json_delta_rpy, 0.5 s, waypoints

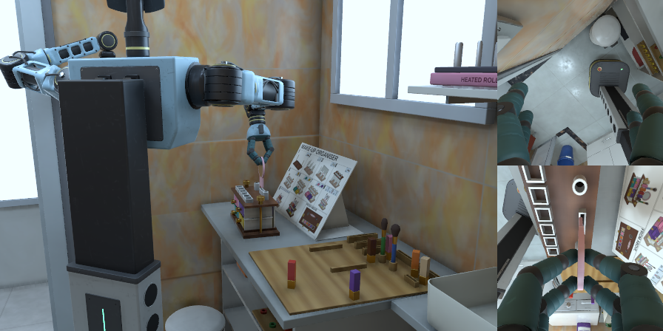R 516 -179 244, -32 -21 -92, 57 -82 -1, 0, tips 18 -7 131, 19 9 130, -19 8 131, -19 -8 131. L 353 337 450, 0 0 -100, 0 -100 0, 112, tips 19 66 131, 19 -66 131, -19 -66 131, -19 66 131. Base. Camera -952 -696 568, 91 35 -21, 36 -93 -1

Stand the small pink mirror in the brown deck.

{"right": {"position": {"x": 0.5, "y": -1.3, "z": -1.2}, "rotation": {"roll": -0.1, "pitch": -0.5, "yaw": 0.0}, "thumb": {"thumb_x": 0.0, "thumb_y": 13.9, "thumb_z": -6.7}, "index": {"index_x": 0.0, "index_y": -19.4, "index_z": -10.6}, "middle": {"middle_x": 0.0, "middle_y": -22.1, "middle_z": -11.8}, "ring": {"ring_x": 0.0, "ring_y": 21.1, "ring_z": -11.6}}, "left": {"position": {"x": 0.0, "y": -0.3, "z": 0.0}}}
